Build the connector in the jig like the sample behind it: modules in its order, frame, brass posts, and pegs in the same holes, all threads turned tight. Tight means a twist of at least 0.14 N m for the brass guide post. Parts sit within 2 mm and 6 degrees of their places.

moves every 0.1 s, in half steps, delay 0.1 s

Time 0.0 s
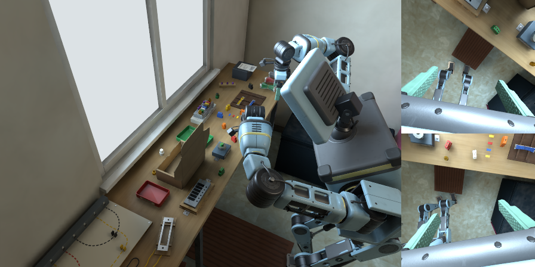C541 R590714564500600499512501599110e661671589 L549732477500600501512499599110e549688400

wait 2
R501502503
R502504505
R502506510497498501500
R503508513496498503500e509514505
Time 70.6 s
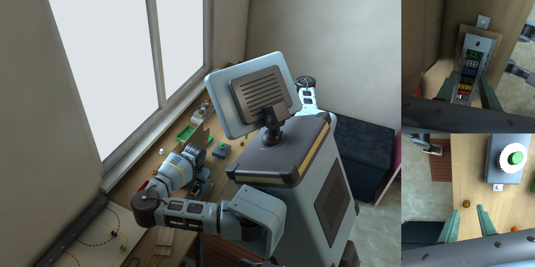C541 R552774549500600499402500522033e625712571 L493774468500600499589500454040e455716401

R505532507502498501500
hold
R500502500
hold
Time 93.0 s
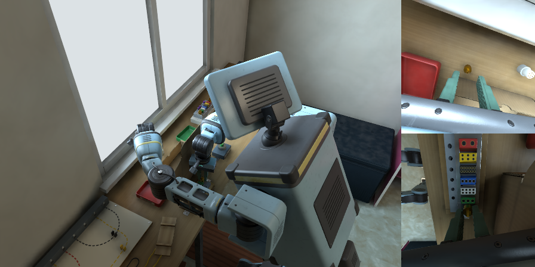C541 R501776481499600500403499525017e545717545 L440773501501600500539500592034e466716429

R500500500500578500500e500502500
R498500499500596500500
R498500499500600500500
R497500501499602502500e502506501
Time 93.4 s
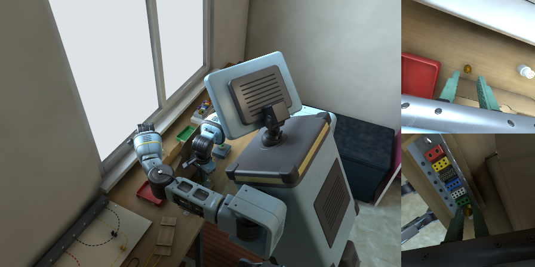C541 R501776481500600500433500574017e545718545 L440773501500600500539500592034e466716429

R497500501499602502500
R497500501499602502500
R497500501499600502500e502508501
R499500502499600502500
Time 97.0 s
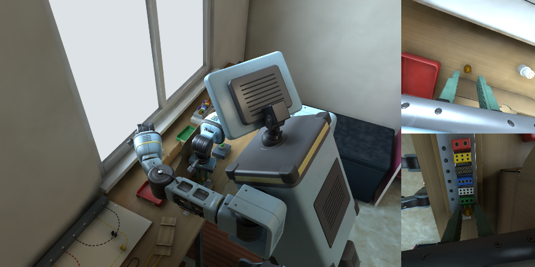C541 R501776481500600499404500528024e545717545 L440773501500600500538500592034e466715429

hold
R500500500500500500475
hold
hold
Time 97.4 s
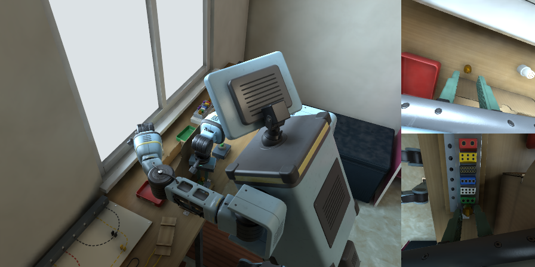C541 R501776481500600499403500524018e545716545 L440773501501600500538500592034e466715429

hold
R498500499500508500500
R498500499500542500500
R498500499499580502500
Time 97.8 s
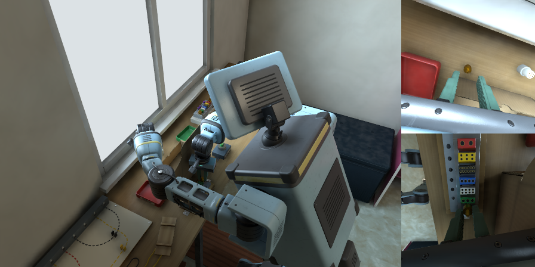C541 R501776481500600499405500530017e545716545 L440773501500600500539500592034e466715429

R498500499499598502500
R498500499500602500500e500504500
R497500501502602501500
R497500501501602503500
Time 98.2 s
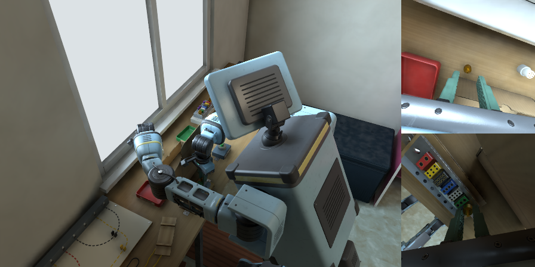C541 R501776481500600500448500585017e545718545 L441773501500600500539500592034e466716429

R497500501501602503500
R497500501499602502500e502508501
R497500501500602500500
R496500503500602500500
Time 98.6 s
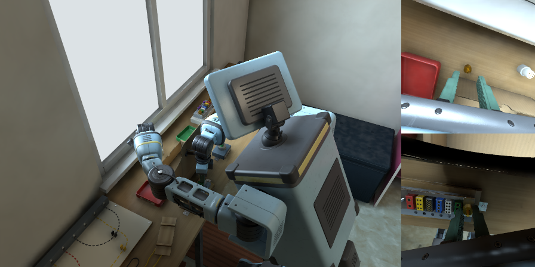C541 R501776480500600500520500598017e545720545 L440773501500600500539500592034e466716429

R498500504501602503500e502506501
R498500504501602503500
R498500504502602501500
R498500504500602500500
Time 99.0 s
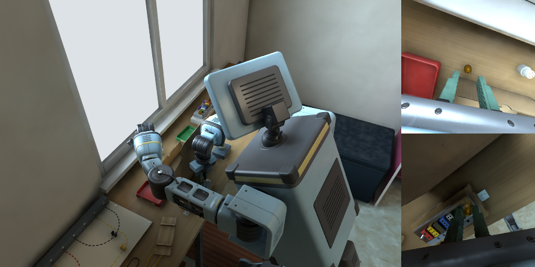C541 R501776480500600500582500558017e545722544 L440773501501600500538500592034e466716429

R498500504500602500500e501510498
R500500504502596501500
R500500504502562501500
hold
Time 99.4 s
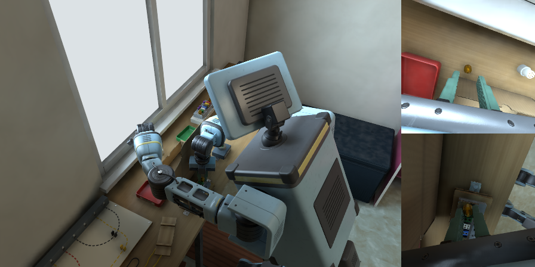C541 R501776480500600500600500492017e545725544 L440773501501600500538500592034e466716429

hold
hold
R500500504502494501510
R500500504502484501507
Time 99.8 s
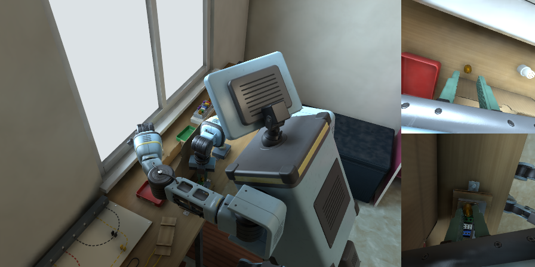C541 R501776480500600500599500488019e546725544 L440773501501600500538500592034e466716429

R501500503500452500500
R500500500501418498500e497486501
R500500500501404498500
R500500500500402500500
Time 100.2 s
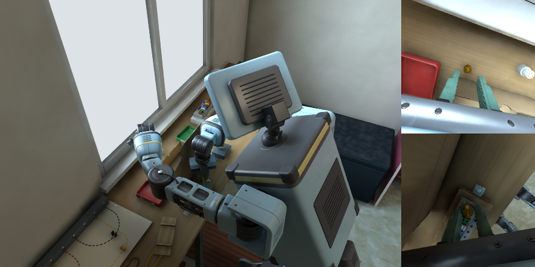C541 R501776481500600501595499531024e546724544 L440773501500600500539500592034e466716429

R500500500500400500500e500486504
R500500500500400500500
R500500500500402500500
R500500500500402500500e501488503
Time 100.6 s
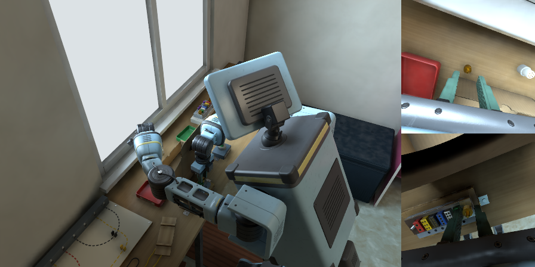C541 R501776481500600500549500587024e545721545 L440773501501600500539500592034e466716429

R500500500501400498500
R500500500501400498500
R498500499500402500500
R498500499500402500500e499486502
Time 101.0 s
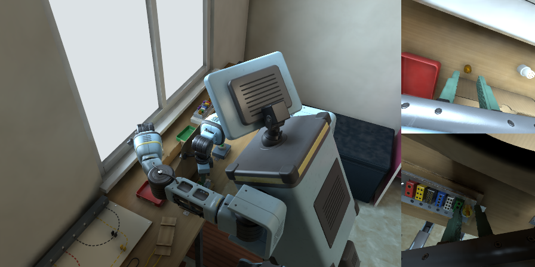C541 R501776481500600500477500597024e545719545 L440773501501600500539500592034e466716429

R500500500500400500500
R500500500500400500500
R500500500500402500500
R500498500500408500500
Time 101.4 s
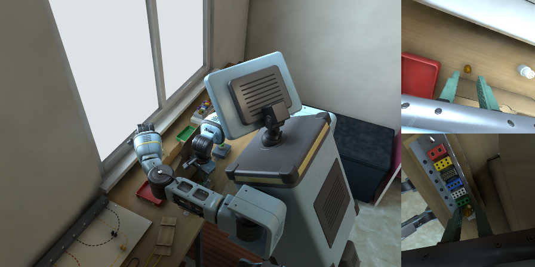C541 R501776481500600499417500556024e545717545 L440773501501600500539500592034e466716429

R500498500502442501500e498490499
R500500500
R500500500500498500500
R500502500498500499475
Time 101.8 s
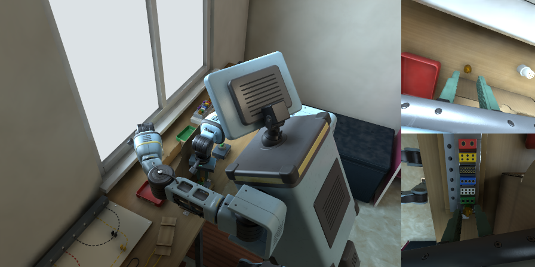C541 R501776481499600500403499525024e545716545 L440773501500600500539500592034e466716429

hold
hold
hold
R500500500502508501500
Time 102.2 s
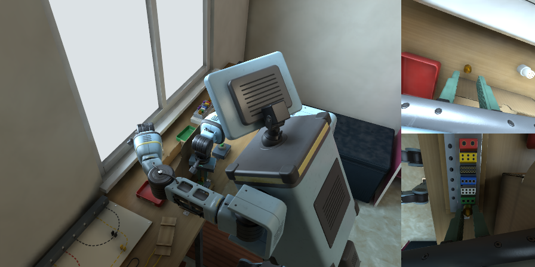C541 R501776481500600499403500524017e545716545 L440773501500600500539500592034e466716429

R500500500502542501500
R500500500500580500500
R500500500499598502500e502506501
R498500499499600502500
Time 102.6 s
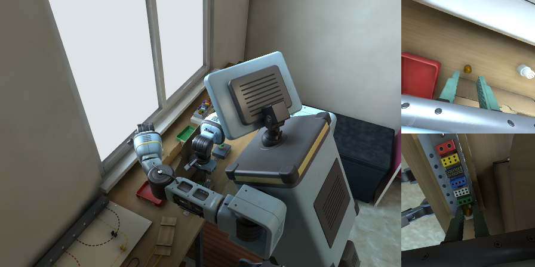C541 R501776481500600500420500561017e545717545 L440773501501600500539500592034e466716429

R497500501500600500500
R497500501500600500500e500506500
R499500502499600502500
R499500502501602503500
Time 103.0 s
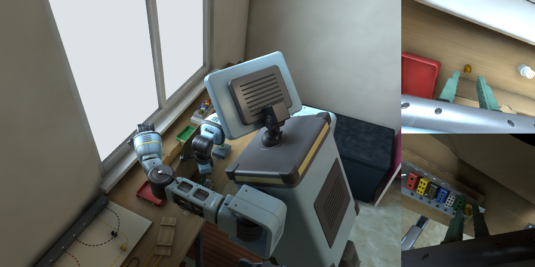C541 R501776481500600500483500599017e545719545 L441773501500600500539500592034e466716429

R499500502500602500500e501508498
R499500502500600500500
R498500504500600500500
R498500504502602501500e502510501
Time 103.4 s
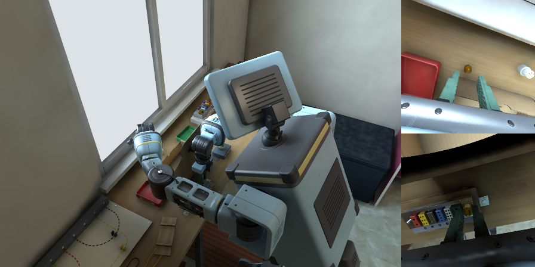C541 R501776480500600500555500584017e545721544 L440773501500600500538500592034e466715429

R498500504502602501500
R498500504502600501500
R500500504502600501500e502508501
R500500504502594501500
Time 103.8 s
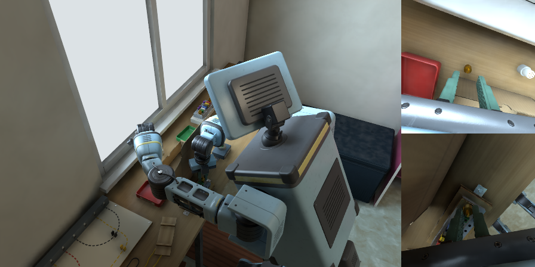C541 R501776480500600500597499523017e545724544 L440773501500600500539500592034e466716429

R500500504502560501500
hold
R500500504500504500500
hold
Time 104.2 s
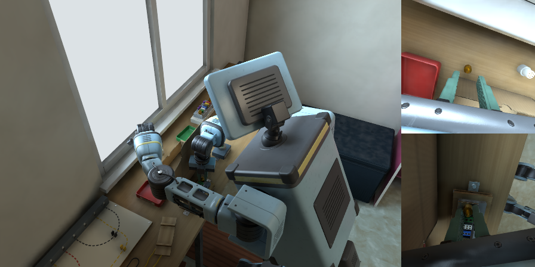C541 R501776480501600500599500487017e545725544 L440773501500600500539500592034e466716429

R500500504502498501510
R500500504502494501507
R502500501500482500500
R501500498500450500500
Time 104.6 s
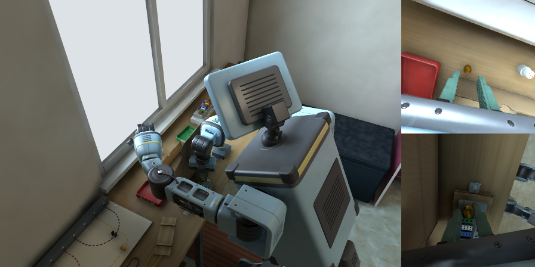C541 R501776481500600500600500490024e546725544 L440773502500600500539500592034e466716429

R500500500501418498500e497484501
R500500500501404498500
R500500500500402500500
R500500500500400500500
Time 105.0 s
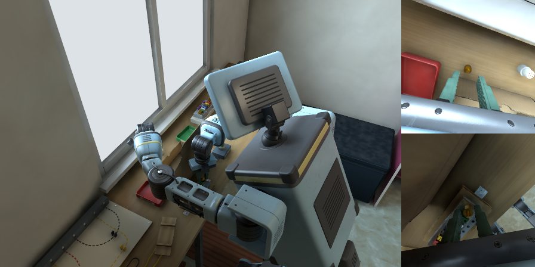C541 R501776481500600500588500548024e545723544 L440773501501600500539500592034e466715429

R500500500500400500500e499484502
R500500500500402500500
R500498500500402500500
R500500500500400500500
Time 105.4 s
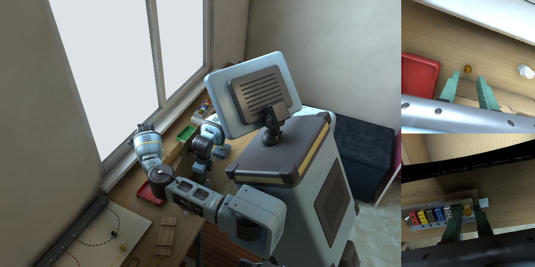C541 R501776481500600500532500595024e545720545 L440773501501600500538500592034e466715429

R500500500500400500500
R500500500500402500500e499488502
R500500500502402501500
R498498499502402501500
